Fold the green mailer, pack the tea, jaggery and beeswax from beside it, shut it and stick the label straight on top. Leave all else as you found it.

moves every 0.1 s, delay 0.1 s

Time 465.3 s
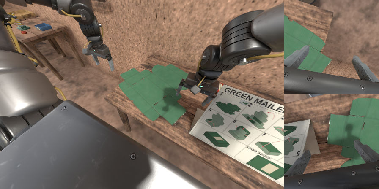C553 R558596318500600500413500549110e581485272 L443593377500600500413500549110e401500337 E530553

hold
R500498500 L500497500
R500491500e500492500 L500491500e500491500
R500483500e500483500 L500483500e500483500
R500475500e500476499 L500475499e500476500
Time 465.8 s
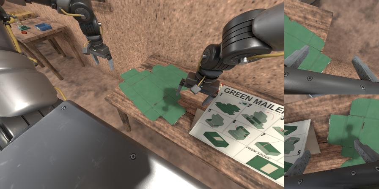C553 R558595318500600500413500549110e581485272 L443593377500600500413500549110e401500337 E530553

R500473499e500475498 L500472499e500475499
R500473500e500475498 L500473500e500475499
R500476500e500477499 L500476500e501477500
R500478500e500478500 L500479500e500478500
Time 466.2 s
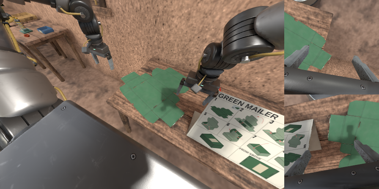C553 R558594318500600500413500549110e581484272 L443591377500600500413500549110e401499337 E530553

R500479500e500478500 L500479500e500478500
R500479500e500478500 L500479500e500478501
R500482499e500480502 L500482500e500480502
R500490499e501487503 L501490500e500487503
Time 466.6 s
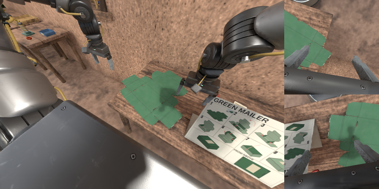C553 R558594318500600500413500549110e581484272 L443592377500600500413500549110e401499337 E530553

hold
L500500500
L500499500
hold
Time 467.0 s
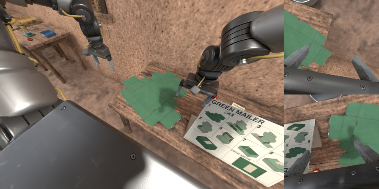C553 R558596318500600500413500549110e581485272 L443593377500600500413500549110e401500337 E530553

hold
E497499
E483497
E457492
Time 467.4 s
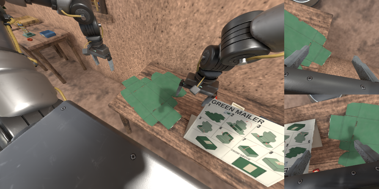C553 R557596318500600500413500549110e581485273 L442593377500600500413500549110e401500337 E529553

E426487
E395481
E368477
E347473
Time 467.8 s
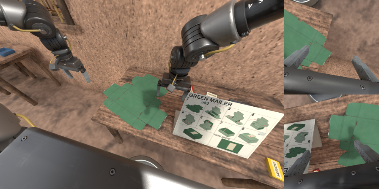C549 R522597332500600500401500513110e561486299 L394594344500600500401500513110e370501292 E508549

E335471
E333470
E339471
E354474
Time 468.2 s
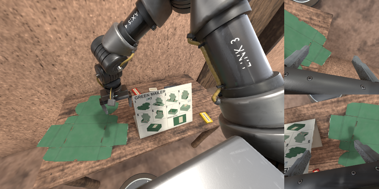C543 R462599326500600500411500455110e514488320 L350596263500600500411500455110e360503206 E473543

E377478
E407484
E442490
hold
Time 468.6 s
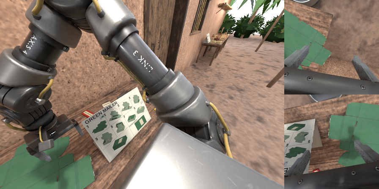C537 R420600292500600500446500416110e467490313 L354598181500600500446500416110e392505137 E443537

hold
hold
hold
hold
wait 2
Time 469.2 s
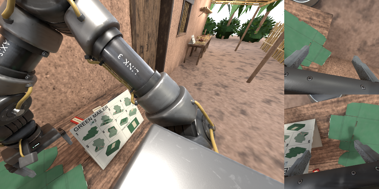C537 R418601289500600500450500414110e464490312 L357598175500600500450500414110e396505133 E441537

B500500503
B500500508
B500500516
B500500524
L500500498 B500500531
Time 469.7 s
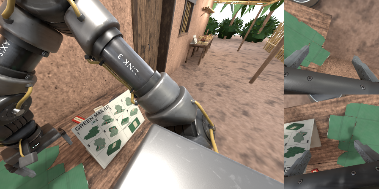C537 R418601289500600500450500414110e463490311 L357598175500600500450500414110e397505131 E441537

R499499499 B500500538
B500500544
L501500500 B500500551
L501500499 B500500557
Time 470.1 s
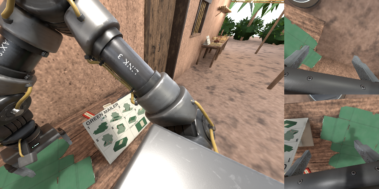C537 R417600289500600500450500414110e464490311 L357598175500600500450500414110e396505132 E441537

B500500563
B500500567
R500500499 B500500571
B500500576
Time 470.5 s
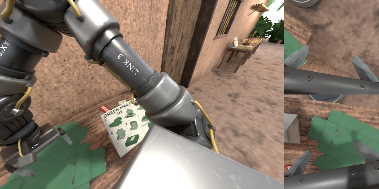C537 R417600289500600500450500414110e464490312 L357598175500600500450500414110e396505132 E441537

B500500579
L501500499 B500500583
B500500586
B500500587
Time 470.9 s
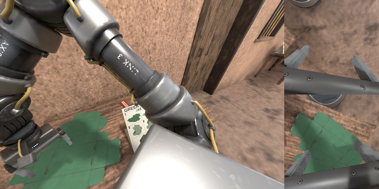C537 R417600289500600500450500414110e461490310 L357598174500600500450500414110e399505128 E441537

B500500589
B500500589
B500500590
B500500588
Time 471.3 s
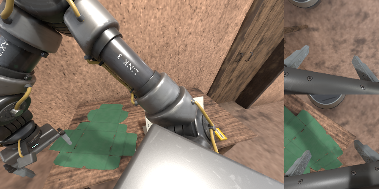C537 R417600289500600500450500414110e461490310 L357598174500600500450500414110e399505128 E441537

B500500589
B500500586
B500500583
B500500580
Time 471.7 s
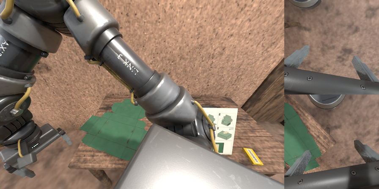C537 R417600289500600500450500414110e461490310 L357598174500600500450500414110e399505129 E441537

B500500577
B500500573
B500500567
L500499501 B500500562
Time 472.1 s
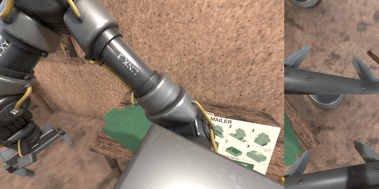C537 R417600289500600500450500414110e464490312 L357598174500600500450500414110e397505132 E441537

B500500557
B500500550
R501500501 B500500544
L500500501 B500500538
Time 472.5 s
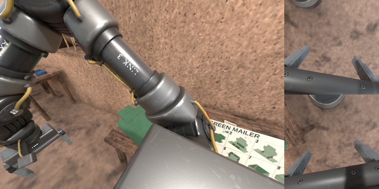C537 R417600289500600500450500414110e462490311 L357598175500600500450500414110e398505130 E441537

B500500531
B500500523
L500499502 B500500516
R501500502 B500500509
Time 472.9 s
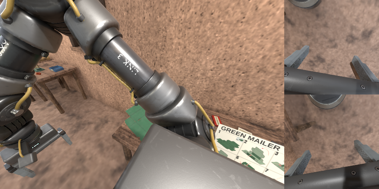C537 R417600289500600500450500414110e463490312 L357598175500600500450500414110e397505132 E441537

B502500503
B508500500
L500500501 B517500499
B527500499
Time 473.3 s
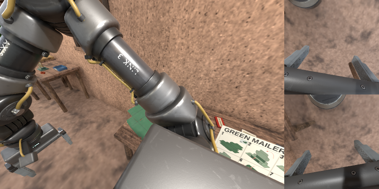C537 R417600289500600500450500414110e462490313 L356598175500600500450500414110e394505134 E441537

B536500499
B544500500
B552500500
B558500500
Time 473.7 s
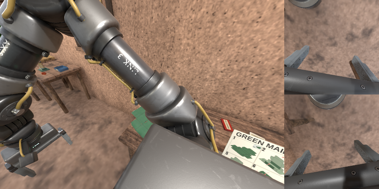C537 R417600289500600500450500414110e461490313 L357598175500600500450500414110e393505134 E441537

B563500500
B567500500
B572500500
B573500500
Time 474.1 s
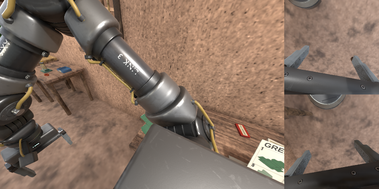C537 R417600289500600500450500414110e460490314 L356598175500600500450500414110e393505135 E441537

B574500500
B574500500
B573500500
R500500500 B569500500
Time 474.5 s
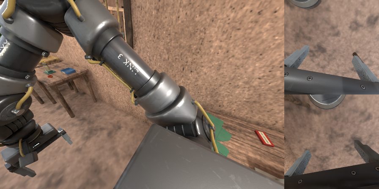C537 R418600289500600500450500414110e461490313 L357598175500600500450500414110e393505134 E441537

B566500500
B560500500
B553500500
B545500500
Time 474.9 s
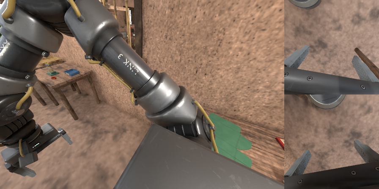C537 R418601289500600500449500414110e462490313 L357598175500600500449500414110e394505134 E441537

B537500500
B529500500
B520500500
B511500500
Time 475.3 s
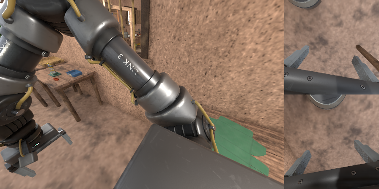C537 R418601289500600500450500414110e464490312 L357598175500600500450500414110e396505133 E441537

B503500498
B500500494
B499500488
B500500482
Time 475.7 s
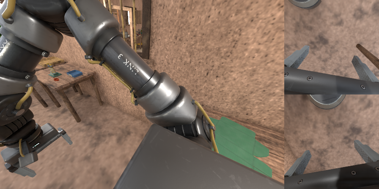C537 R417600289500600500450500414110e464490312 L356598175500600500450500414110e395505134 E441537

B500500476
L499500502 B500500470
R501500501 B500500464
L501499501 B500500458
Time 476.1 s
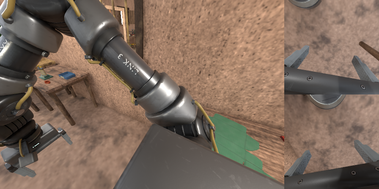C537 R418601289500600500450500414110e466490312 L357598175500600500450500414110e395505134 E441537

B500500454
R500500501 B500500449
B500500444
L500500501 B500500439
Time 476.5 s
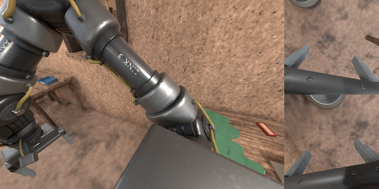C537 R418600289500600500450500414110e466490313 L356598175500600500450500414110e394505135 E441537

B500500434
B500500431
R501500501 B500500427
B500500423
